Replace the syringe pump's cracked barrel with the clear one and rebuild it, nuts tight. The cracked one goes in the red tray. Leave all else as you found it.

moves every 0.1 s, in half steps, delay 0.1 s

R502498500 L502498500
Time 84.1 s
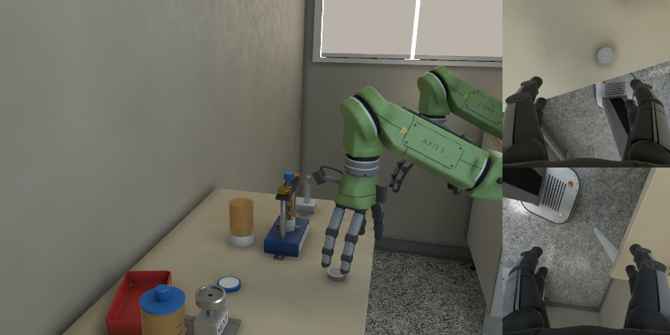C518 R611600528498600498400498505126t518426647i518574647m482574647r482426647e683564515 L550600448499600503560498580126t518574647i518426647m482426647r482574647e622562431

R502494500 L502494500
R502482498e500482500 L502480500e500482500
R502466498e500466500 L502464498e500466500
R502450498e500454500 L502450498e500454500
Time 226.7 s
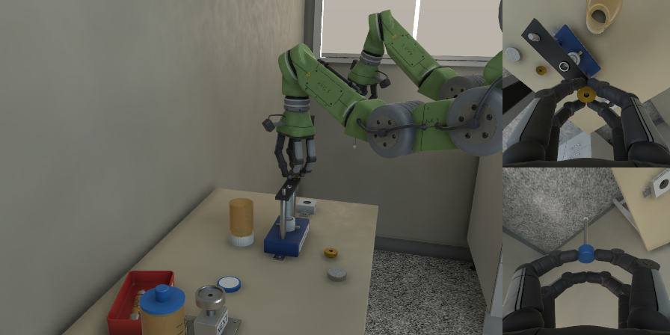C518 R578564598480594528418500443018t518484631i518517631m482505630r482494630e629542524 L528587517499600499458501591001t519509646i518492646m482492645r482509645e570546456

L501498496500574500500t499499500i500503499m500502499r500497499
L501498496500530500500t499504500i500497500m500496500r500503500
Lt500507501i500493501m500492502r500506501
L501498496500502500500t500507501i500493501m500492502r500507501
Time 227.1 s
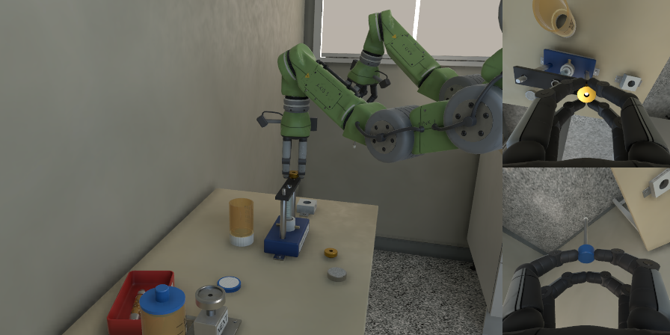C518 R578564598480594528418500443018t518484631i518517631m482505630r482494630e629542524 L528587517499600499512501599003t519510646i518491646m482491645r482510646e570548456

Lt500506501i500493501m500493502r500506501
Lt500502500i500497500m500497500
L502498498500490500500r500501500
L502498498500450500500
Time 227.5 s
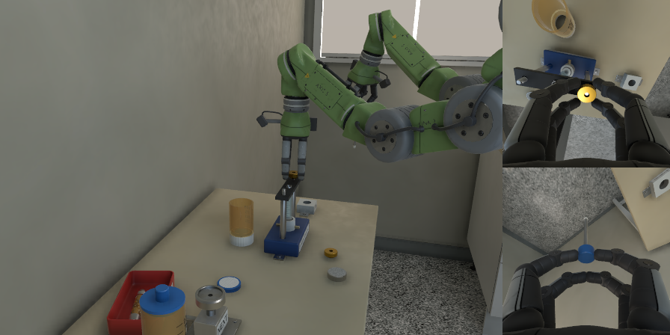C518 R578564598480594528418500443018t518484631i518517631m482505630r482494630e629542524 L527587517499600499513501599018t519517647i518483647m482483647r482517647e569548456

L501498496502406502500m500501500r500499500
L501498496502382502500
L503498497502376500500
L503498497502376500500
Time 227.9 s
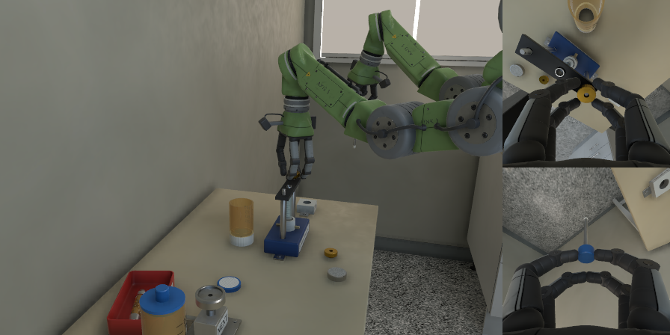C518 R578564598480594528418500443018t518484631i518517631m482505630r482494630e629542524 L527587517499600499457500591017t519517647i518483647m482484647r482517647e570546455

L501498496502376500500
L500498498502378500500
L500498498502378500500
L501498496502376500500
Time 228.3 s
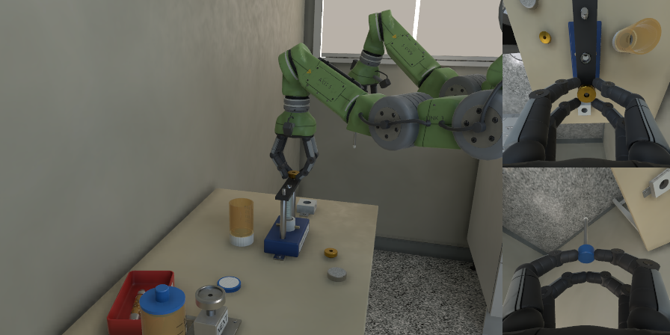C518 R578564598480594528418500443018t518484631i518517631m482505630r482494630e629542524 L528587517499600499406499534017t519517647i518483647m482484647r482516647e571541454

L501498496500376500500
L501498496502378502500
L501498496502378502500
L503500497502376500500
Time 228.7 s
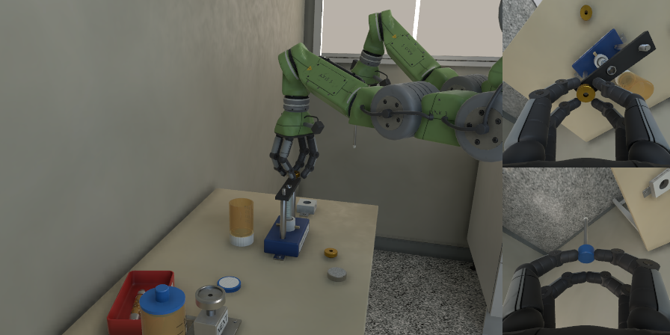C518 R578564598480594528418500443018t518484631i518517631m482505630r482494630e629542524 L527587517499600499421498438017t519517647i518483647m482484647r482516647e571537454

L500498498502376500500
L500498498502378500500
L501498496502378500500
L501498496502376500500
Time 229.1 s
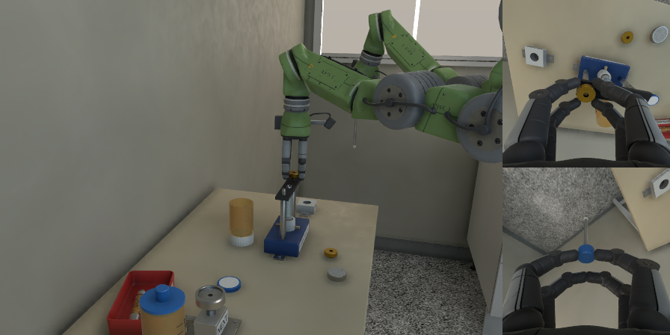C518 R578564598480594528418500443018t518484631i518517631m482505630r482494630e629542524 L528587517499600499499499400017t519517647i518483647m482484647r482516647e572532453

L501498496502376500500
L501498496502378502500
L501498496502378502500
L502498498502376500500
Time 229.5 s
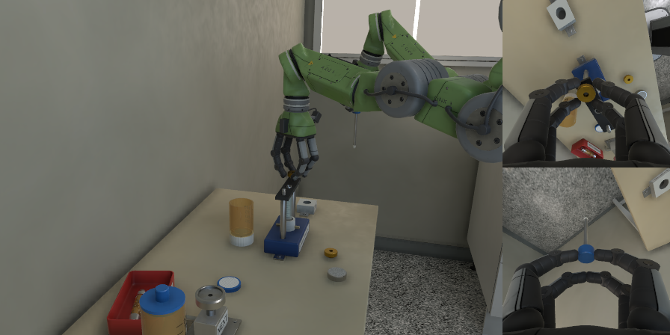C518 R578564598480594528418500443018t518484631i518517631m482505630r482494630e629542524 L527587517499600499578500437017t519517647i518483647m482484647r482516647e572527453

L502498498502376500500
L501498496502376500500
L501498496502386502500t500497500i500503500m500503500r500497500
L501500496500428500500t500495500i500505500m500505500r500495500
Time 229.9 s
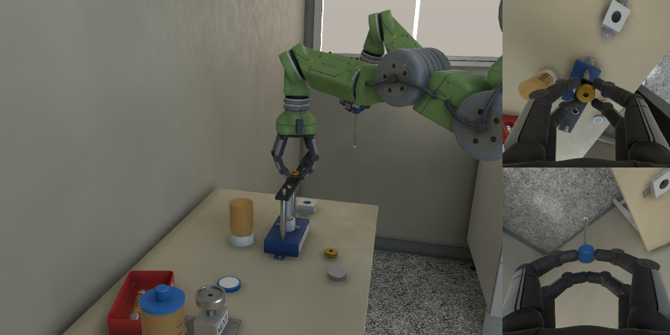C518 R578564598480594528418500443018t518484631i518517631m482505630r482494630e629542524 L528587517499600499598501522017t519517647i518483647m482484647r482516647e572522453

L501498496500472500500i500505500m500505500r500495500
L501498496t500498499i500503499m500503499r500497499
L503498497500510500500t500494497i500509496m500510496r500490496
L503498497500552500500t500490496i500515494m500515494r500485494
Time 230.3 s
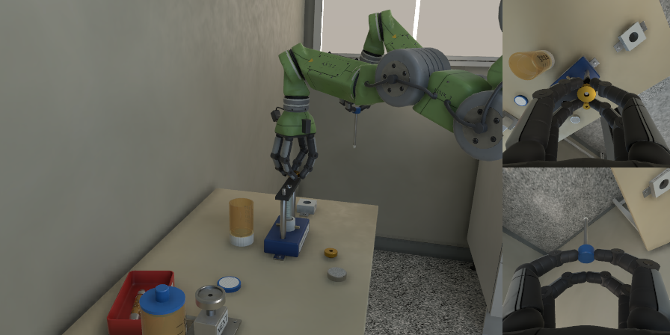C518 R578564598480594528418500443018t518484631i518517631m482505630r482494630e629542524 L527587517499600499586501552009t519512647i518488647m482489647r482512647e572522453

L501498496500596500500t500492497i500512495m500511495r500489495
L500498498500618500500t499493497i500512495m500510495r500490495
L502498498500622498500t499493497i500513494m500511494r500488494
L503498497498624498500t499491496i500515493m500513493r500486493
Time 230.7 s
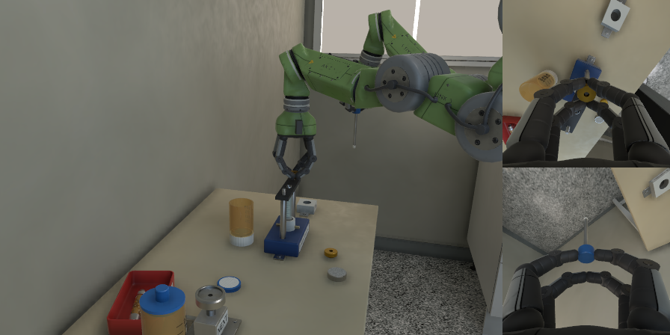C518 R578564598480594528418500443018t518484631i518517631m482505630r482494630e629542524 L527587517499600499600501497002t519509645i518491645m482493645r482508645e572525453

L503498497498624500500t499490495i500517492m500515492r500485492
L503498497498624500500t499491496r500485493
L503498497498622500500i500516492
L503496497498622498500
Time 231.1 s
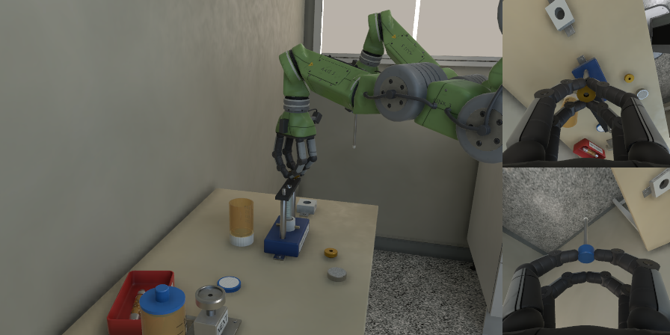C518 R578564598480594528418500443018t518484631i518517631m482505630r482494630e629542524 L527587517499600499560500420000t519508645i518492645m482494644r482507644e572529453

L503498497498624498500
L503498497500624500500
L503496497500624500500
L503496497498624500500
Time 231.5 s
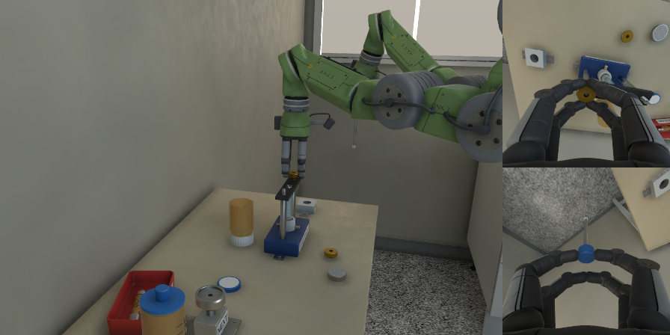C518 R578564598480594528418500443018t518484631i518517631m482505630r482494630e629542524 L527587517499600499475499403000t519508645i518492645m482494644r482507645e572533453

L501498496498624500500
L501498494498624500500
L501496494498622500500
L501498496498622500500
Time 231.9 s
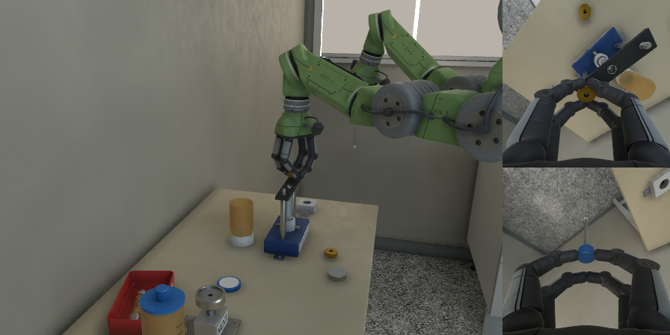C518 R578564598480594528418500443018t518484631i518517631m482505630r482494630e629542524 L528587517499600499409498459000t519508645i518492645m482494644r482507645e571537454

L501498496498624498500
L501496494498624498500
L501496496500622500500
L501498496500622500500
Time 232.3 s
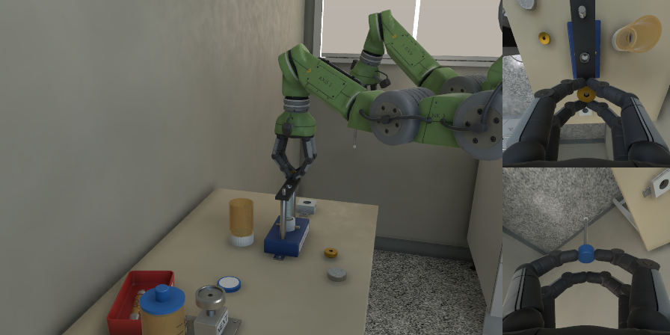C518 R578564598480594528418500443018t518484631i518517631m482505630r482494630e629542524 L528587517499600499411500546000t519508645i518492645m482494644r482507645e571540454

L501496496498624500500
L501498496498624500500
L501498496500616500500i500515493m500513494
L501496496500574500500t499495497i500510495m500508496r500491495
